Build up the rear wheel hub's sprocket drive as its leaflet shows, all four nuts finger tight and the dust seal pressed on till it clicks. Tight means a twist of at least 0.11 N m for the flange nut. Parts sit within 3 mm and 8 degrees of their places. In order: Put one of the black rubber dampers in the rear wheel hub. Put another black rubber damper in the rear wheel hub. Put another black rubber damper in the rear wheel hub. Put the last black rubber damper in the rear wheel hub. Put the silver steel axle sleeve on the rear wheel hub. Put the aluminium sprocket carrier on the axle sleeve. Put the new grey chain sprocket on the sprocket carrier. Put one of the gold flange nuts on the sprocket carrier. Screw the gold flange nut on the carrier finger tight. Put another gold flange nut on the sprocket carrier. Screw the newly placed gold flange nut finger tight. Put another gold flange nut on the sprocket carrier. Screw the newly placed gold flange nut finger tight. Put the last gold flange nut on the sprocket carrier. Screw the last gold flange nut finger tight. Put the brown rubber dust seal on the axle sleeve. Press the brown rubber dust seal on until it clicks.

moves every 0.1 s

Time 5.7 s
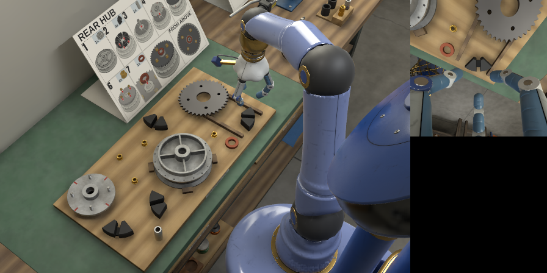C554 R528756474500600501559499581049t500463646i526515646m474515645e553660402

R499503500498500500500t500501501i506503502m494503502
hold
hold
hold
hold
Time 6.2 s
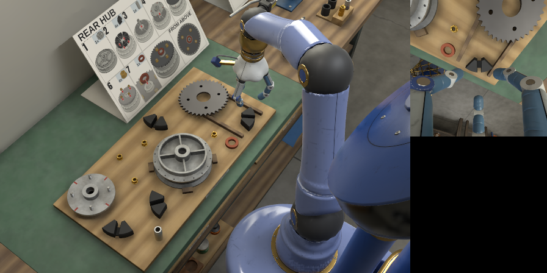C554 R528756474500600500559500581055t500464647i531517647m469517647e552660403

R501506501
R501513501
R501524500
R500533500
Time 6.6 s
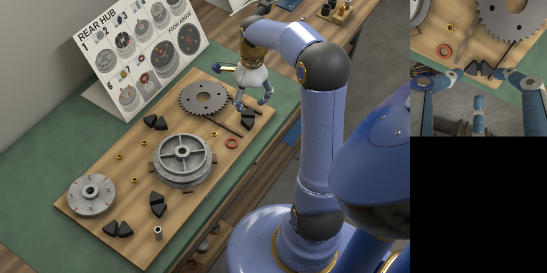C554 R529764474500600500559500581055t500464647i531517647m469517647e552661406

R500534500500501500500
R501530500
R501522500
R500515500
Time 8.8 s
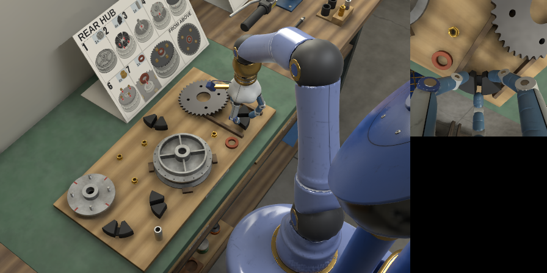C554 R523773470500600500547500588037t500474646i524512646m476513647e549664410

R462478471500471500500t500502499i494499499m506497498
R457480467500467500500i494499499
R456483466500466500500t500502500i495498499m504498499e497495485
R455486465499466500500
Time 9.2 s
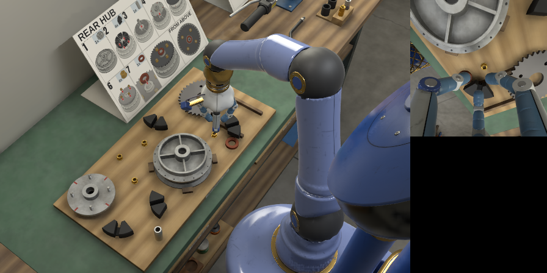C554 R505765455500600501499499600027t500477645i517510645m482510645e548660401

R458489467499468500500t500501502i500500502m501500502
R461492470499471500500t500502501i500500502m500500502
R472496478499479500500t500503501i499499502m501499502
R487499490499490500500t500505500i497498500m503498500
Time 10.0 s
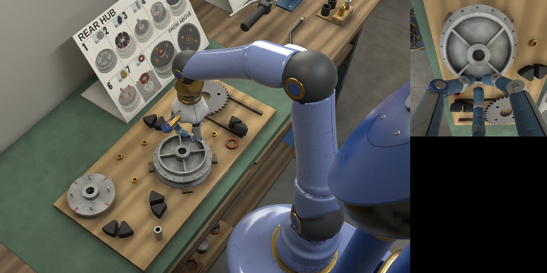C554 R490762444501600500461500592015t500485646i513507647m487508647e544660398

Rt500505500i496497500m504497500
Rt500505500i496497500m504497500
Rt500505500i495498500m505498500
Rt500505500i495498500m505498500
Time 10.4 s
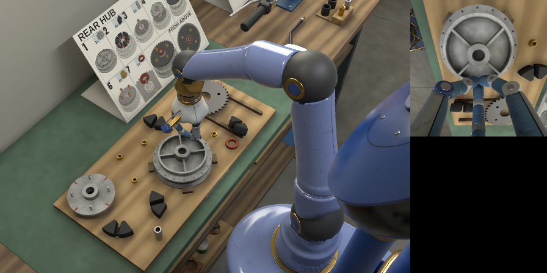C554 R490762444501600500461500592002t500492647i508504647m492505647e544660398

R501499501500499500500t500495500i504503500m497502500
R505496503500497500500t500488500i510505500m491505500
R513495508500494500500t500483499i514508499m486508499
R526501518500487500500t500482500i516509500m483509500
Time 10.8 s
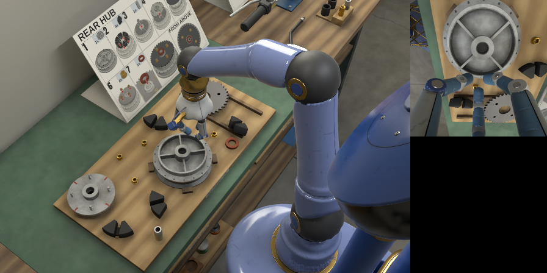C554 R494761447501600500454500589024t500479646i517510647m483510646e546659398

R537508526500480500500t500483500i516509500m484509500
R543512530500476500500
R544515530500475500500
R542517529500477500500i503502500
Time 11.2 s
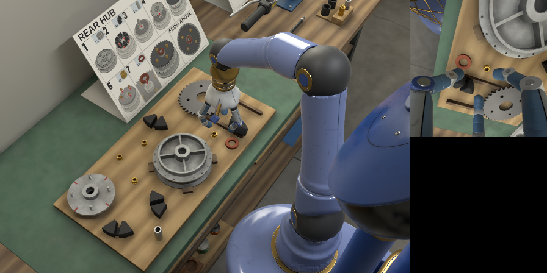C554 R510766458500600500429500570053t500465647i530517647m470517647e551660402

R537517525500480500500
R525514517501486500500
R513509509501492499500
R505504503
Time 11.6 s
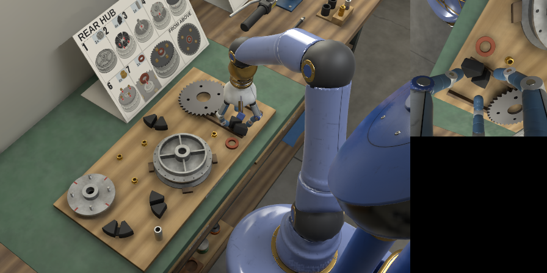C554 R522772466500600500415500552055t500464647i531518647m470517647e554662408

R502501501
hold
hold
R501505501500504500500
R503510501500507500500
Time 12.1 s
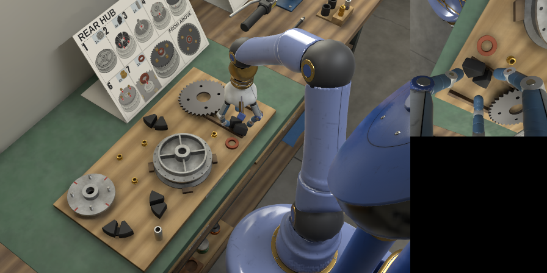C554 R523773466500600500416500554055t500464647i531518647m470517647e554663408

R503512501500506500500
R501512500500504500500
R500512500
R500511500
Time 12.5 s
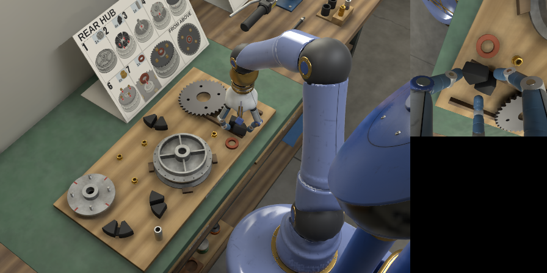C554 R524779466500600500420501559055t500464647i531518647m470517647e554664411

R501506500
R500502500
R500500500
hold
Rt500503500i497498500m503499500
Rt500505500i495497500m505498500
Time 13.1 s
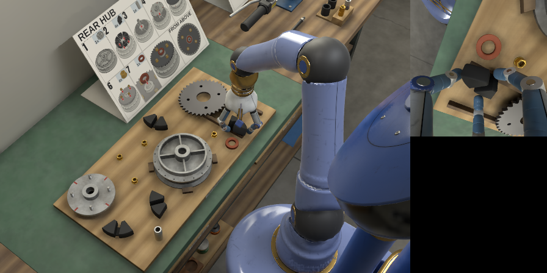C554 R524781466500600500420500559054t500465647i531518647m470517647e553665412

Rt500505500
Rt500505500i495497500m504497500
Rt500501499i497499499m502499499
Rt500504499i493496498m506496498
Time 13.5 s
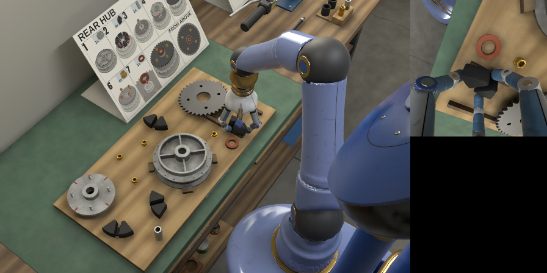C554 R524781466500600500420500559047t500469647i527516647m473516647e554665412

R500499500t500505498i493496497m507496497
R500492500
R497483498500499500500m506498498
R485475490500492500500t500503499
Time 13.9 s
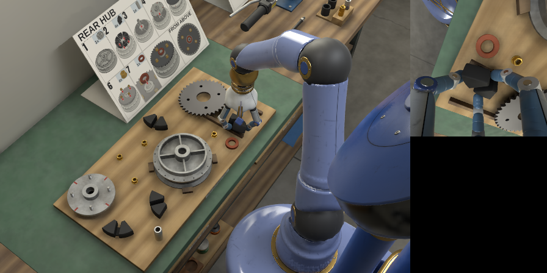C554 R523777466500600500419500559044t500470646i527515647m474514646e554663410

R470471481500485500500
R459474474500480500500m506499498
R453479470500476500500
R452484470499476500500e492499495
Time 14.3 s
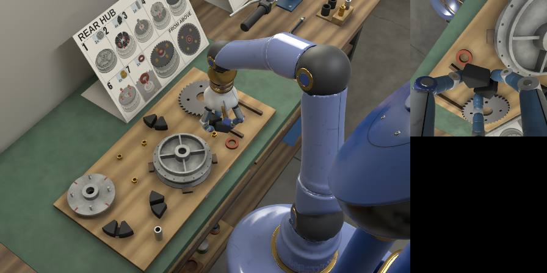C554 R507766456500600501406500533044t500470646i527515646m474514646e550660402

R456489473499478500500
R468496480499484500500m506499499
R480500487500490500500
R490502494500495501500
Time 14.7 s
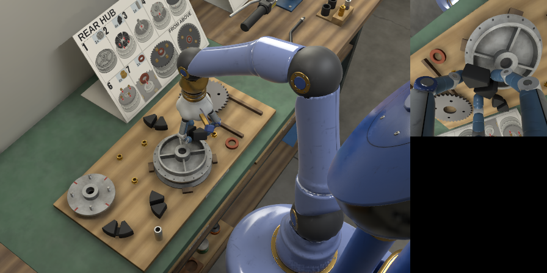C554 R492763447501600501400501508044t500470646i527515646m474515646e547661402

Rm507499498
R500500500i493497498
hold
R500499501
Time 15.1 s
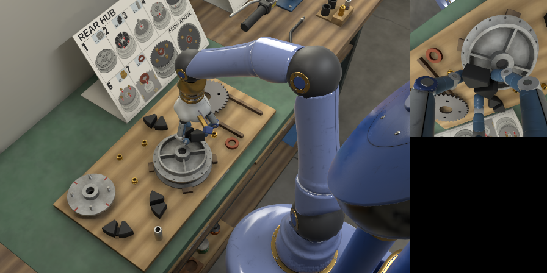C554 R491763446500600500400500507044t500470646i527515646m474515646e547661402

R499497505501501501500
R498496511503501501500
R496501521506502503500
R493510531509504504500
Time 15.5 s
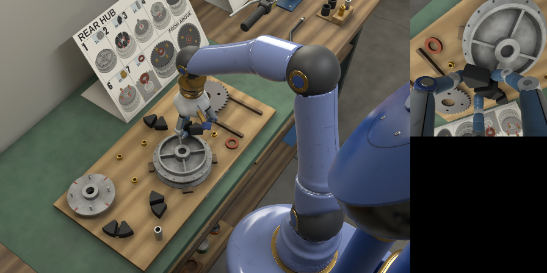C554 R490764453497600507401497510044t500470646i527515646m474515646e547661403

R491516535510504505500
R491519535510504505500i492497498
R493522533510504505500
R494524529509503505500
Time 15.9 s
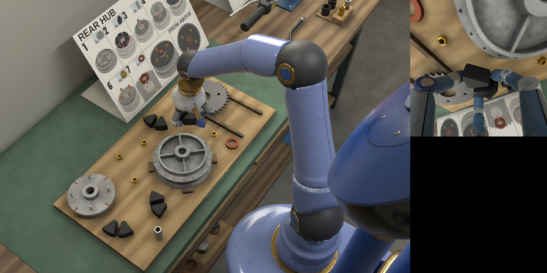C554 R486773469492597521402489514044t500470646i527515647m474515646e543665411

R496521519507502504500
R498516510504502502500
R499508504502501501500
Rm507499498
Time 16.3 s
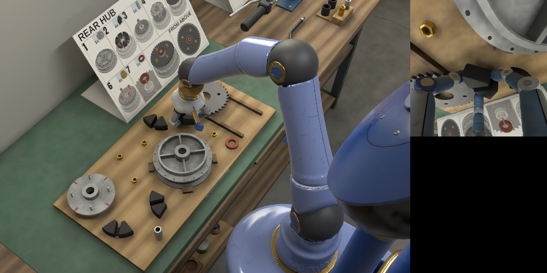C554 R485779473490596526402485516044t500470646i527515647m474515646e540668415

hold
hold
R499504499501500500500
R499508499502500499500t500502499
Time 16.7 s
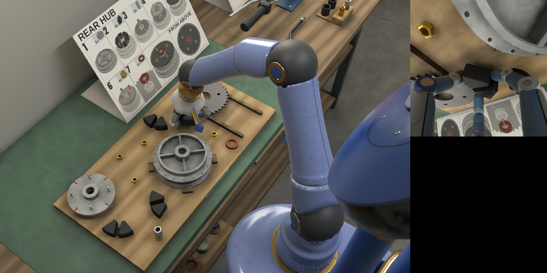C554 R485780473490596527402485516044t500470646i527515647m475515646e540668414

R500508499t500502500
R500506499
hold
R500501500i492497497
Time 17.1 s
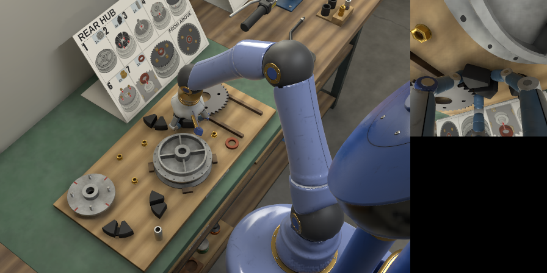C554 R485782473490596528402486515044t500470646i527515647m475515646e538669415

hold
hold
Rt500501500i494498499m505500499
Ri498499500m502500500
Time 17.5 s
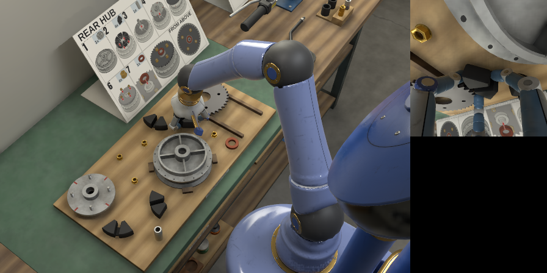C554 R485782473490596528402486515044t500471646i527515647m475515646e538669415

Rt500499500i501500500m499500500
R500500500t500498500i501500500m499501500
Rt500497500i501501500m498501500
Rt500497500i502501500m498501500
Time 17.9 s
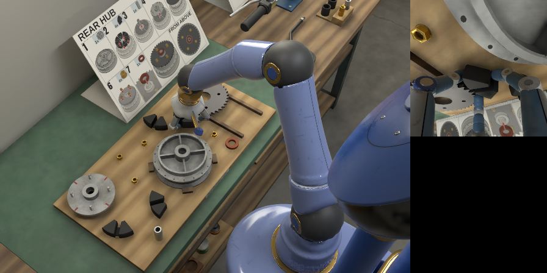C554 R485782473490596528402486515047t500469646i528516647m473516646e538669415

Rt500494500i505503500m495503500
Ri506504500
Rt500496500i506504500m496502500
Rt500497500i506504500
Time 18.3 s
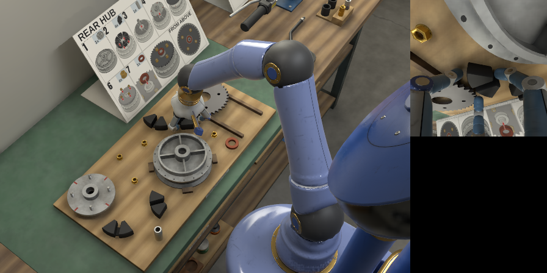C554 R485782473490596528402486515058t500463646i532519646m468519646e538669415

R500500500t500497500
R500498500
R500494500499500500500
R500487500497500499500t500500501i499499500
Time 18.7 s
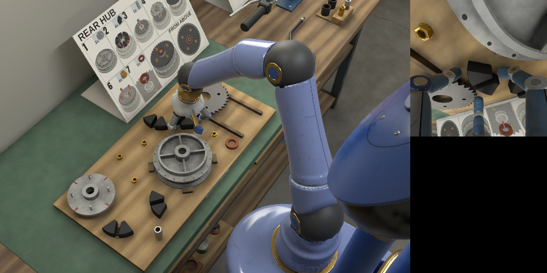C554 R485780473491596526402486516063t500461646i536521646m467519646e538669415

R500482501494500497500i497498500
R499483502490498496500t500501500
R498487501487496495500
R498491500485495494500
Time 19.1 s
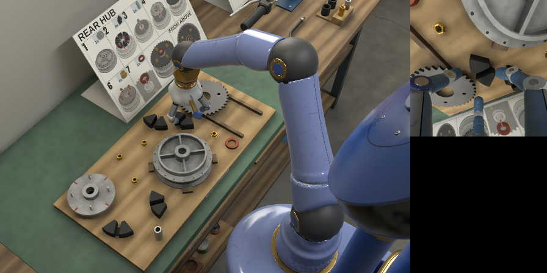C554 R485773473496599510401495513060t500462647i533520646m467519646e541670418

R498495500486495494500
R499499501491497497500
R499500500497499499500
R500500500
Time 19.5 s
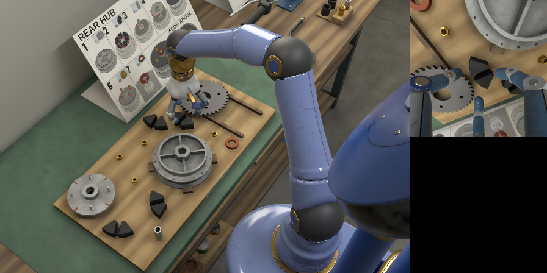C554 R484773472500600500400500510060t500462646i533519646m467519646e539675424

hold
hold
hold
R500505501500502500500t500501500i499499500m501499500
R500510502500504500500t500507499i491495498m509495498
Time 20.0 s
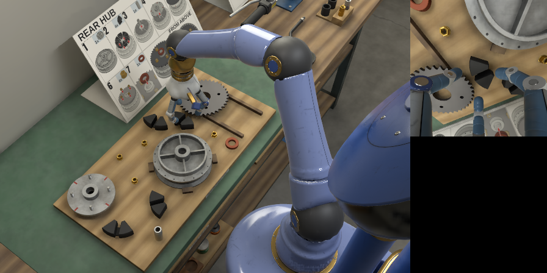C554 R484774473501600500401501511060t500462646i533519646m467519646e539675424

R500512501500503500500t500502500i499499500m502499500
R500511500t500506499i493496499m507496499
R500511500500501500500t500498501i502501501m497502501
R500511501
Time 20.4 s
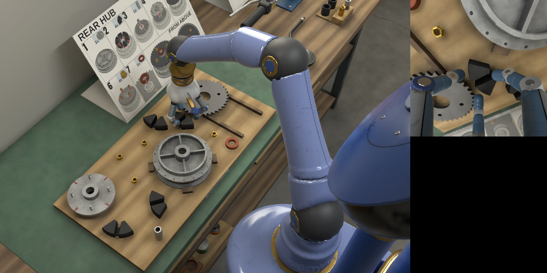C554 R484779473501600499401501514048t500467646i528516646m473516646e538677426

hold
R501502500t500499500
hold
hold
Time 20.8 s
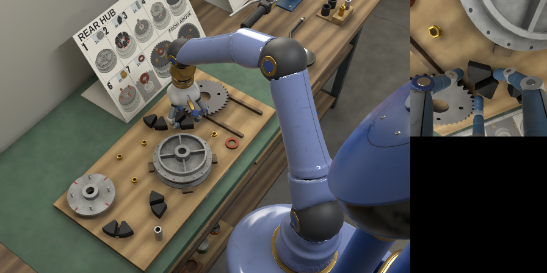C554 R484781473501600500401501514055t500464647i530518646m469518646e538678427

Rt500503500i498499500m502499500
Rt500505500i496498500m504498500
Rt500505500
Rt500505500i496498500m504498500
Rt500505500i496497500m504498500
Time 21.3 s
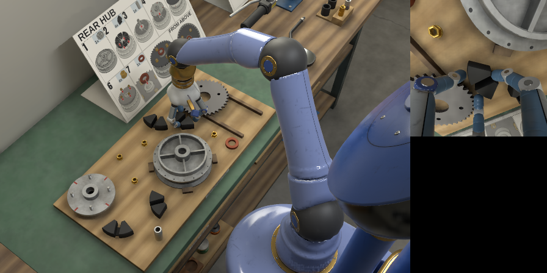C554 R484781473501600500401501514046t500470647i527516647m473516646e538678427

Rt500505500i496497500m504498500
Rt500501500i501500500m504498500
Rt500502499i498499499m501499499
Rt500505498i494496498m505497498
Ri493496498
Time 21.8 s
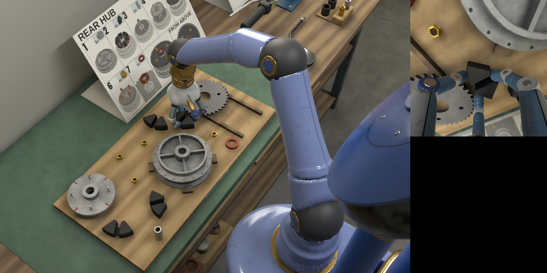C554 R484781473501600500401501514041t500473646i525515647m476514646e538678427

R500498500i493495498
R500493500t500505499m505497499e504498500
R500485498e506495497
R502474492
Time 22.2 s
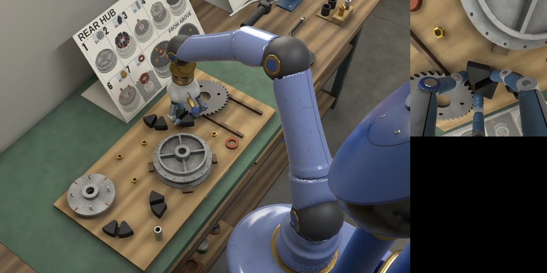C554 R484776472501600500401501514040t500473647i525515647m476514646e539677426

R504467483500499500500t500505498m505498498
R508470469500498500500
R511477457500498500500
R512485454
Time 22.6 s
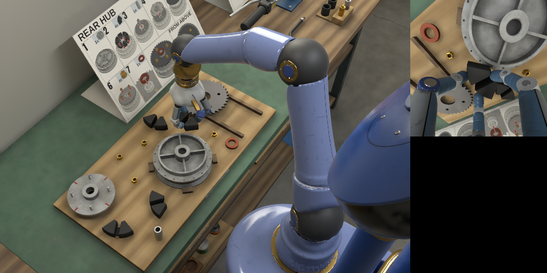C554 R488764458500600501401500512039t500473646i525515647m476514646e544666413

R511491457499498499500
R508497469
R504502481
R502503491
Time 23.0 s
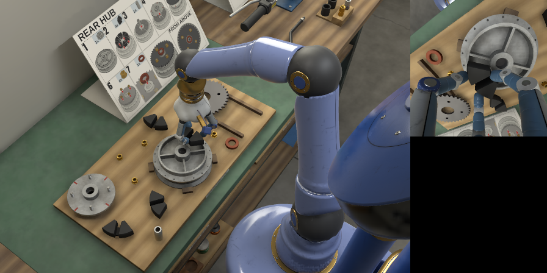C554 R491763446501600500401501511039t500473646i525515647m476514646e547661402

hold
hold
hold
R500503500499501500500
R500507500499503500500
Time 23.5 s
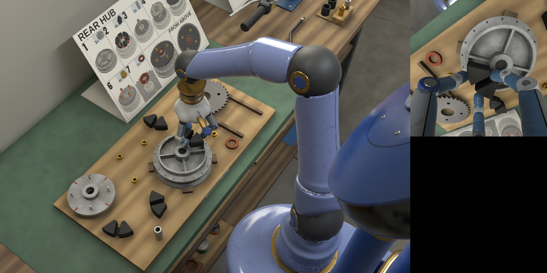C554 R491764445501600499401501511039t500473646i525515647m476514646e547661403

R500509501
R500509500
hold
R500501500
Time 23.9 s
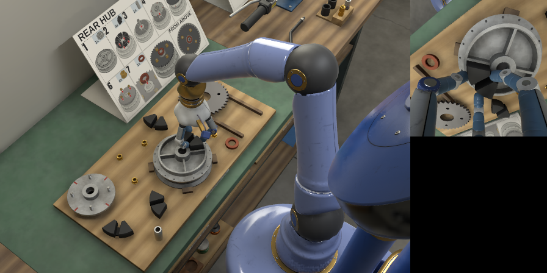C554 R491767445501600499401501513039t500473646i525515646m476514646e546662404

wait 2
Rt500502499i497498499m502499499
Rt500501500i499500500m501500500
Rt500499500i501500500m499501500
Rt500498500i502501500m499501500
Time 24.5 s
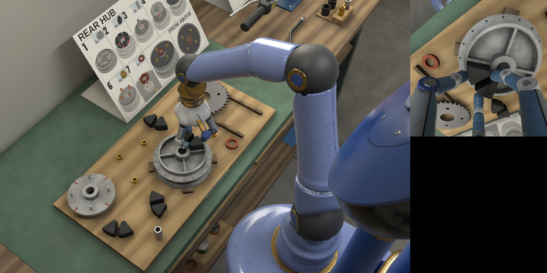C554 R491767445501600499401501513041t500472647i525515646m475514646e546662404

Rt500498500m498501500
Rt500497500i503502501m498502500
Rt500496500i505503501m497502500
Rt500497500i506504501
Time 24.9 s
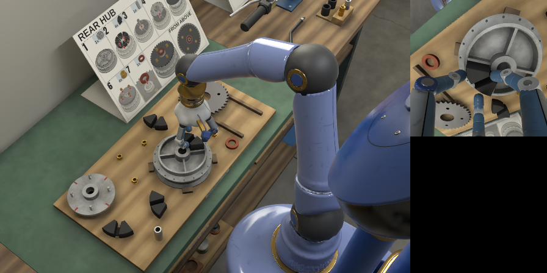C554 R491767445501600499401501513046t500469647i526515646m473516646e546662405

Ri507504501
Ri507504501
R498498501
R496495504500499500500i505503501
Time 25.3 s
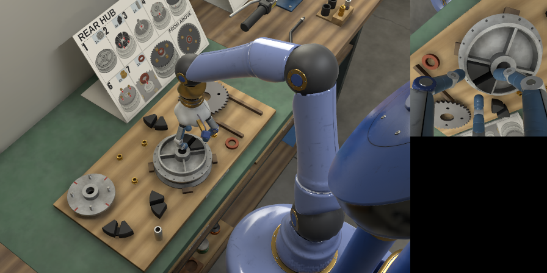C554 R491767446501600499401501513052t500467647i532519647m472517646e546662405

R488495512501496500500t500499500i499500500
R476498523501493500500i497498500m499500500
R467503532500491501500
R463507537500490501500
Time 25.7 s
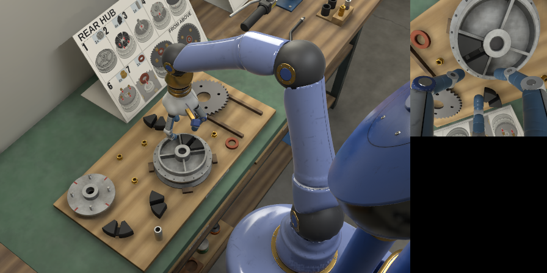C554 R481766455501600499400501504052t500466647i531518647m471517646e541667414

R463509537501489500500i499499500
R464511534501490500500
R471511527501492501500
R482510517501495501500
